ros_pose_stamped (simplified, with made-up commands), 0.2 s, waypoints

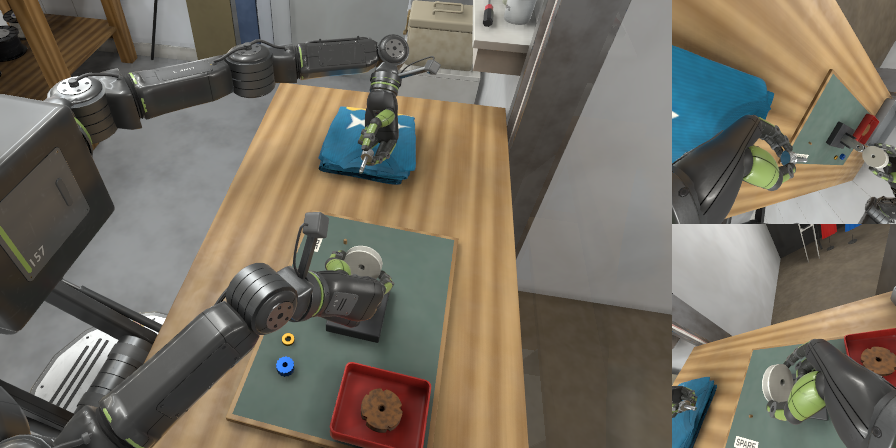R 592 60 139, -9 85 -52, 95 -8 -29, 35, tips 15 13 124, 15 81 125, 6 45 62, -10 43 56, -22 42 51. L 540 373 104, -25 -96 -7, -34 2 94, 15, tips 15 -33 124, 23 -63 125, 6 -62 125, -10 -43 56, -22 -42 51. Base. Camera 664 -398 742, -16 65 -74, 97 25 1
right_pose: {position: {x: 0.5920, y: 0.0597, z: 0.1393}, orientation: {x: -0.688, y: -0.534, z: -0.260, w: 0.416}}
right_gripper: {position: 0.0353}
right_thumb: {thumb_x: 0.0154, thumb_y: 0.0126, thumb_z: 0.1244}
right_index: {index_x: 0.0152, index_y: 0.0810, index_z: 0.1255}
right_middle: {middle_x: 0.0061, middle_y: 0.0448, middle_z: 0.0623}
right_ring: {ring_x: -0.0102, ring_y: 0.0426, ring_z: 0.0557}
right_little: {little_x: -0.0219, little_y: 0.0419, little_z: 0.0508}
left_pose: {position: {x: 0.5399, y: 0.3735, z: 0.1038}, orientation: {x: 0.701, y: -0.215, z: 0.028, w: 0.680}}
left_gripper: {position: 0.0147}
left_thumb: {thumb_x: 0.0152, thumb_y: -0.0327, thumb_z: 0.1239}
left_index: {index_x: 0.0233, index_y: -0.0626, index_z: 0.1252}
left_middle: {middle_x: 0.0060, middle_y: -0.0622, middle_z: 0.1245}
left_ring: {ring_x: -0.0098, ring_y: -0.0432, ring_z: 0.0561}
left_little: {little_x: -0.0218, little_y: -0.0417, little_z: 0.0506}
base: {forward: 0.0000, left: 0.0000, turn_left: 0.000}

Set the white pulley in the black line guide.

right_pose: {position: {x: 0.5919, y: 0.0645, z: 0.1369}, orientation: {x: -0.688, y: -0.535, z: -0.260, w: 0.416}}
right_gripper: {position: 0.0202}
right_thumb: {thumb_x: 0.0169, thumb_y: 0.0350, thumb_z: 0.1206}
right_index: {index_x: 0.0171, index_y: 0.0591, index_z: 0.1217}
right_middle: {middle_x: 0.0061, middle_y: 0.0449, middle_z: 0.0623}
right_ring: {ring_x: -0.0106, ring_y: 0.0421, ring_z: 0.0562}
right_little: {little_x: -0.0214, little_y: 0.0414, little_z: 0.0511}
left_pose: {position: {x: 0.5396, y: 0.3733, z: 0.1046}, orientation: {x: 0.701, y: -0.215, z: 0.028, w: 0.680}}
left_gripper: {position: 0.0007}
left_thumb: {thumb_x: 0.0166, thumb_y: -0.0493, thumb_z: 0.1180}
left_index: {index_x: 0.0217, index_y: -0.0538, index_z: 0.1223}
left_middle: {middle_x: 0.0059, middle_y: -0.0537, middle_z: 0.1211}
left_ring: {ring_x: -0.0100, ring_y: -0.0430, ring_z: 0.0560}
left_little: {little_x: -0.0213, little_y: -0.0413, little_z: 0.0508}
base: {forward: 0.0004, left: 0.0000, turn_left: 0.000}
